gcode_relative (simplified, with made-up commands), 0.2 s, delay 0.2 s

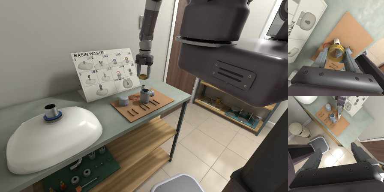R 318 -140 418, 26 35 -90, 94 -31 15, 94. L 522 128 161, 2 0 -100, -68 -73 -1, 53. Camera -181 443 458, 78 -37 -50, -39 -92 6

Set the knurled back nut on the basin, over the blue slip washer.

T2 G91 G1 X-19.1 Y42.1 Z11.3 A-0.2 B-0.1 C7.8 S44.3
